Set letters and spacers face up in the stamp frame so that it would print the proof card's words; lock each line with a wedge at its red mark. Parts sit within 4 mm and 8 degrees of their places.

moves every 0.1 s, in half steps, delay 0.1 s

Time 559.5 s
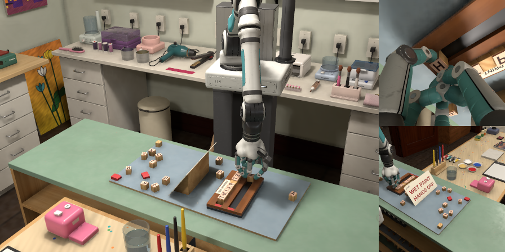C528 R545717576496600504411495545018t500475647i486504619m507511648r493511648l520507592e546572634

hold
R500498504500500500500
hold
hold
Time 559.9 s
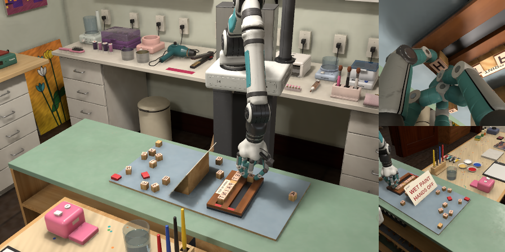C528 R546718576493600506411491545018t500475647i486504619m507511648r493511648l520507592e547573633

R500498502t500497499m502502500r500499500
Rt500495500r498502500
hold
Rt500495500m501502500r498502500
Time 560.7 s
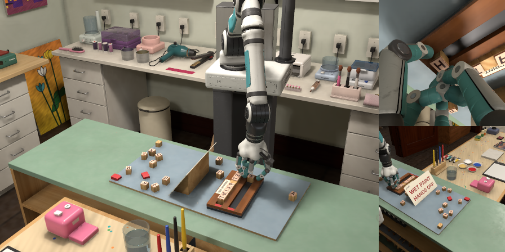C528 R546718576493600506411491545027t500467647i486504619m509513648r492512648l520507592e547573633

hold
Rt500495499
Rt500494500
Rt500494501
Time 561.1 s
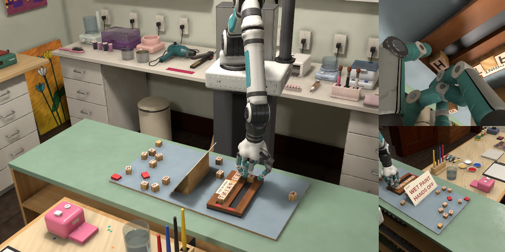C528 R546718576493600506411491545029t500462646i486504619m509512647r492512648l520507592e547573633

R500494502500496500500t500499501
R502480502500472500500t500503501
R506464499498442498500t500503501
R513460493498422498500t500502500r499501499
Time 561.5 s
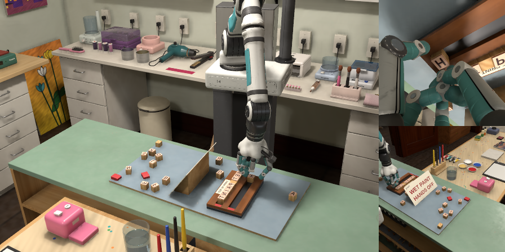C528 R546715576492600505406491533030t500460647i486504619m509512647r492512648l520507592e547572634

R519466490500414498500t500502499m500501499r498502500
R524478486500410498500
R526488483500410498500r498501500
R526496485500410498500m501500500
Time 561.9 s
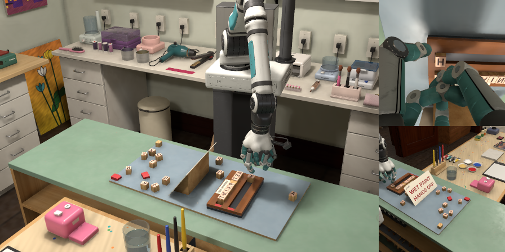C528 R551709573493600499405493470030t500463647i486504619m509513647r491513648l520507592e549568638

R528498485500408498500
R526498487500408498500r500500499
R524498486500408498500
R524498486502410498500
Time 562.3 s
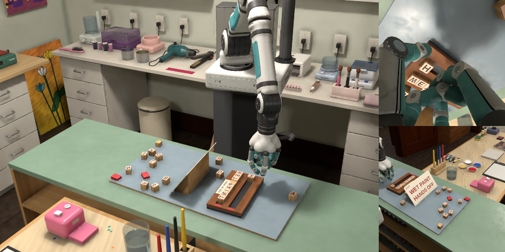C528 R556709569496600496444494418030t500463646i486504619m510513647r490513647l520507592e551569638

R524498484502410500500
R524498486502408500500
R522498486502408498500
R522498486502408498500
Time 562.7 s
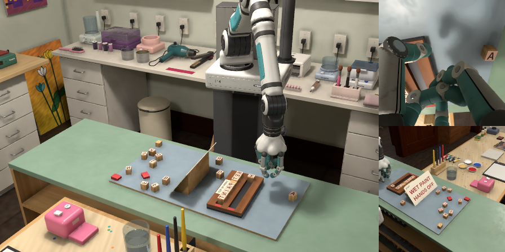C528 R562709566499600496507496400030t500463646i486504619m510513647r490513647l520507592e553570636

R524498486500408500500
R524498486500408500500
R524498486502410500500
R524498484502410500500
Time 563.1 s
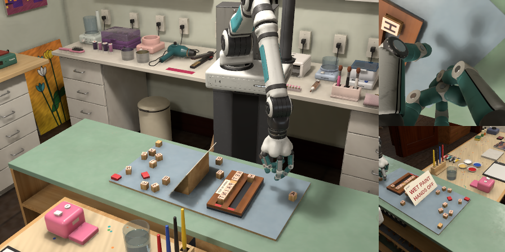C528 R567709562501600497568497426030t500463646i486504619m510513647r490513647l520507592e554573634

R526498485500408500500
R526498485500408502500
R526498485500408502500
R528498485500408502500
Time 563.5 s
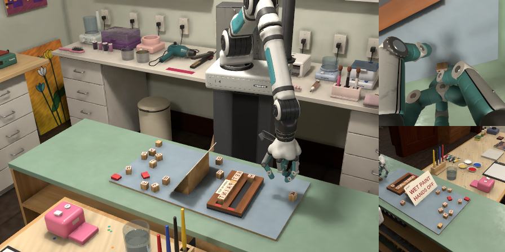C528 R573709558501600499599498484030t500463646i486504619m510513647r490513647l520507592e557576632

R528498483500410502500
R528506481500410502500
R528516483500410500500
R521528488500420500500
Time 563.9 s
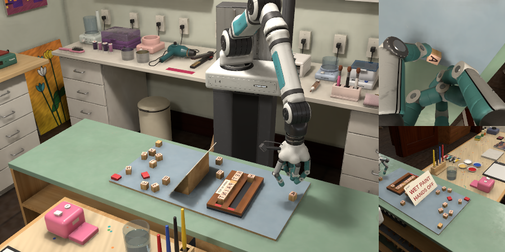C528 R579710554500600500587500549030t500463646i486504619m510513647r490513647l520507592e560580629

R511534495498436500500
R504524500498464500500
hold
R500498502500498500500
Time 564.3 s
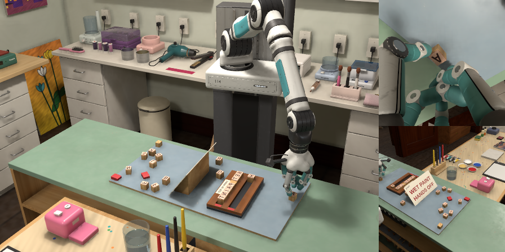C528 R581716553500600500563500578030t500463646i486504619m510513647r490513647l520507592e562585626

hold
R498498502
R498498502
R498506502
R498516502
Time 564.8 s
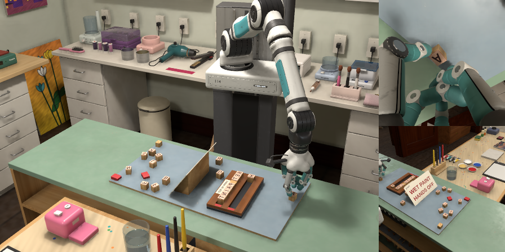C528 R581716552500600500562500578030t500463646i486504619m510513647r490513647l520507592e562585626

R500518502
R500514502
R500508502
hold
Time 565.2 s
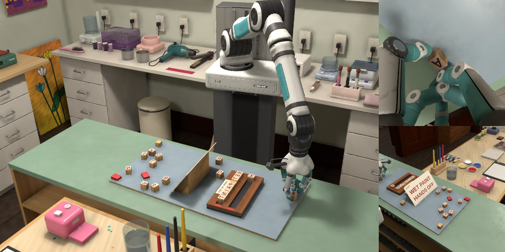C528 R581720552500600501562500578030t500463646i486504619m510513647r490513647l520507592e563588625

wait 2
Rt500502502m498498500r502498500
hold
Rt500503501
Rt500506500m498498500r502498500
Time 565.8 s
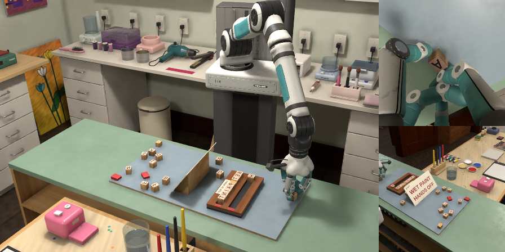C528 R581721552500600500562500578027t500465648i486504619m508511647r492512647l520507592e563588625

Rt500506499m498498500r502498500
Rt500506499
Rt500506498m498497499r502497499
Rt500506499m498497499r502497499
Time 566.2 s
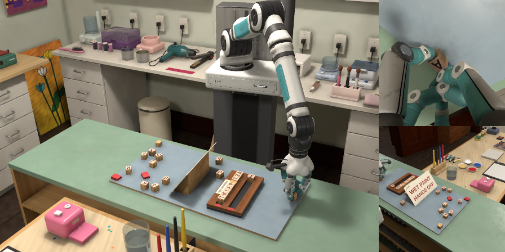C528 R581721552500600500562500578020t500471647i486504619m507510647r493510647l520507592e563588625

Rt500509497m497496498
Rt500509497r503496498
Rt500509497
Rt500509497
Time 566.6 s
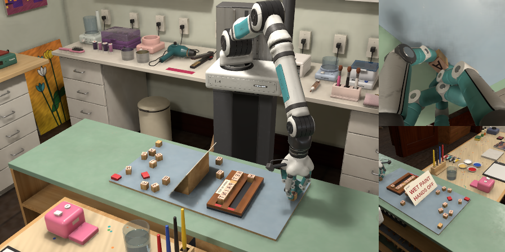C528 R581720552500600500562500578018t500474647i486504619m507510647r493510648l520507592e563588625

R498496504500504500500
R491486507498520500500t500508497
R483474510498540502500t500507497
R474474513498564502500
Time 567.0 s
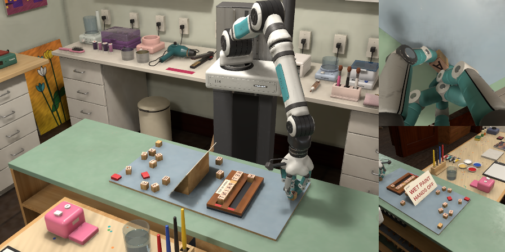C528 R581720553500600500567500574018t500475648i486504619m507511648r493511648l520507592e562587625

R468480517500582502500
R466486517500590502500
R468488515500592504500
R472490515500592504500
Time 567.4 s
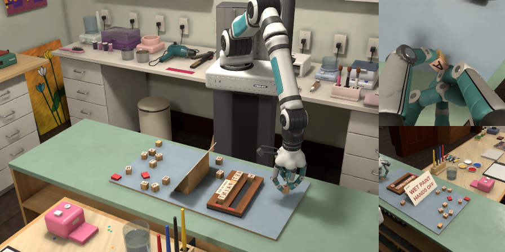C528 R575715555498600500596502528018t500475648i486504619m507510648r493511648l520507592e560582628

R474490513500592504500
R474490513500592502500
R474492515502594502500
R474492513502594502500
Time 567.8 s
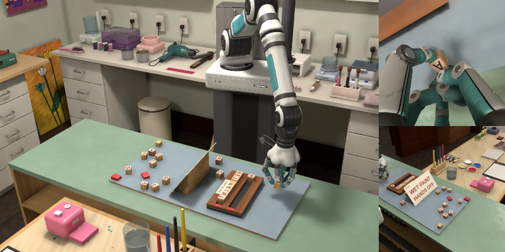C528 R569714558496600501592504462018t500475648i486504619m507510648r493511648l520507592e557580629

R475492511502592502500
R475492511502592502500
R474492513502592502500
R476492514502592500500
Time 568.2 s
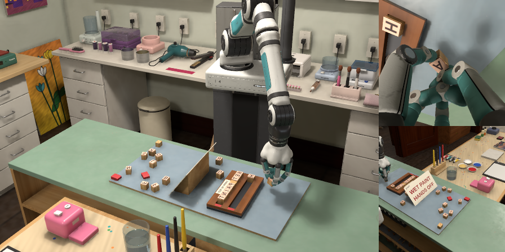C528 R563713561497600506540506409018t500475648i486504619m507510648r493511648l520507592e554578630

R476492514502592500500
R474494513502592500500
R474494513502592500500
R474492513502594498500
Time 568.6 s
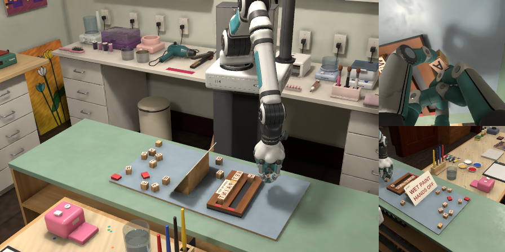C528 R559712563501600508482508402018t500475648i486504619m507510648r493511648l520507592e551577630

R474492513502592498500
R472494515502592498500
R472494515502592498500
R472492515500592498500
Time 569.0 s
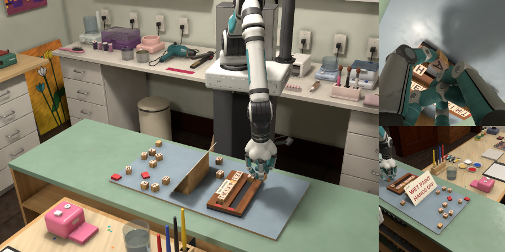C528 R554711565507600507424510435018t500475648i486504619m507510648r493511648l520507592e546574632

R470494517500592498500
R468494519500592498500
R466496519500590498500
R468504517498582498500
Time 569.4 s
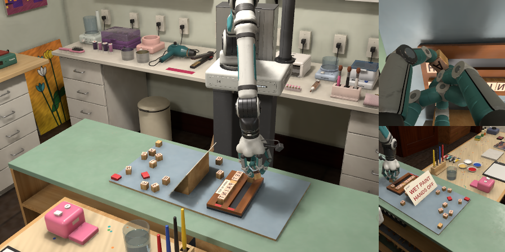C528 R548710568511599501401511497018t500475648i486504619m507510648r493511648l520507592e542571635

R472510515498570498500
R483508512498542498500
R493500505500514500500
R498498502
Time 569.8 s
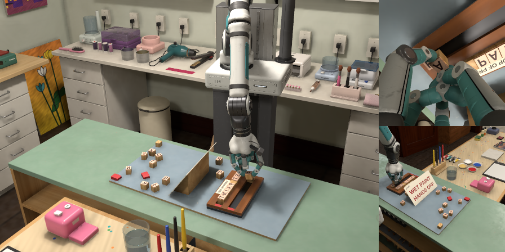C528 R542711571512599494411513544018t500475648i486504619m507510648r493511648l520507591e539569637

hold
hold
hold
R500508504498500498500
R500518504
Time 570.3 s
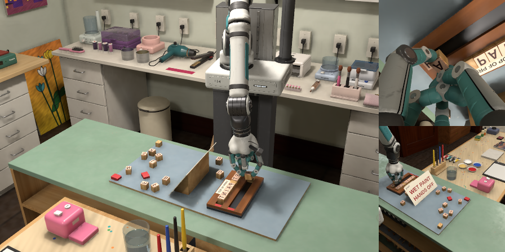C528 R542711571511599494412513545018t500475648i486504619m507510648r493511648l520507591e539569637

R500520504
R498514504
R496506504
R495502506
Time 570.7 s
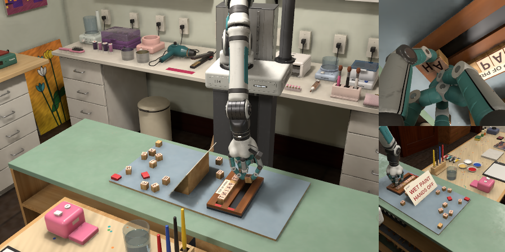C528 R542716571512599494412514545018t500475648i486504619m507510648r493511648l520507591e539571635

R500500504505500509500
R506502503510500519500
R510508501512500523500
R510510501512500523500
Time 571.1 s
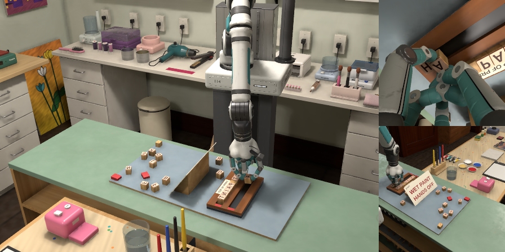C528 R542716571506600497411507545018t500474648i486504619m507510648r493511648l520507591e541572634

R506504503506500517500
hold
R500496504500500502500
hold
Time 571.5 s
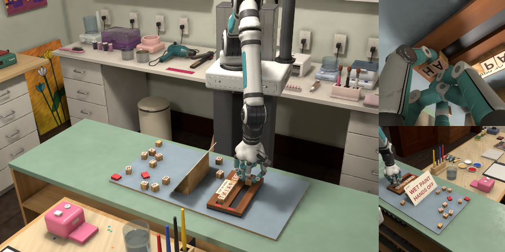C528 R543718572494600503411494545018t500475648i486504619m507510648r493511648l520507591e545574632

hold
hold
Rt500495500m502502500r498502500
hold
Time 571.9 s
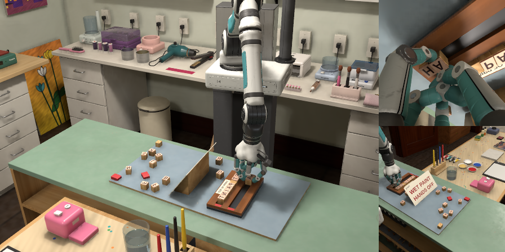C528 R543717572494600503411493545018t500474648i486504619m507510648r493511648l520507591e545574632

hold
Rt500495500m502502500r499502500
Rt500495500r499501500
hold
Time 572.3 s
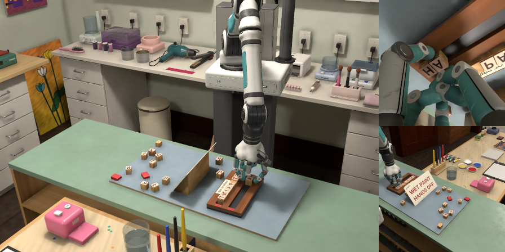C528 R543717572494600503411493545026t500468648i486504619m509513648r491513648l520507591e545574632

Rt500495499m500500499
hold
Rt500499499
Rt500502499
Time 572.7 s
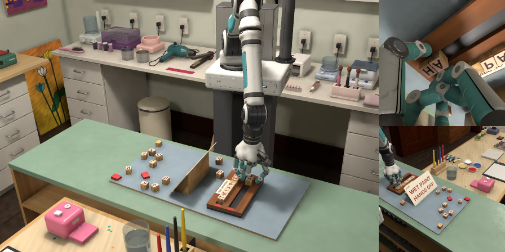C528 R543717572494600503411493545030t500463647i486504619m509513647r491513648l520507591e545574632

hold
Rt500501500
R500494504t500499500
R500476504
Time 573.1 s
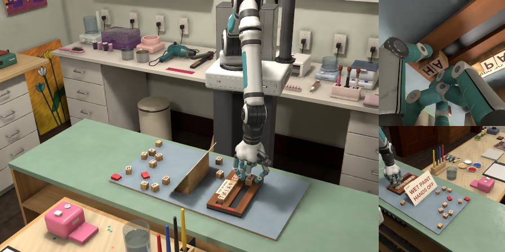C528 R543717572494600503411493545029t500465646i486504619m509513647r491513648l520507591e545574632

R494450503500502500500
R475424507500508498500
R450408515500516498500
R419416524500524498500
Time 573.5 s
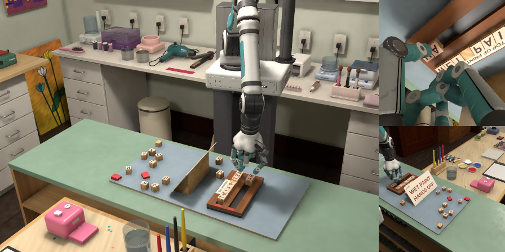C528 R540706573495600503413494549030t500464646i486504619m509513647r491513648l520507591e544568637

R394436529500530500500
R378460532500534500500
R374476533498538498500
R372488535498538498500
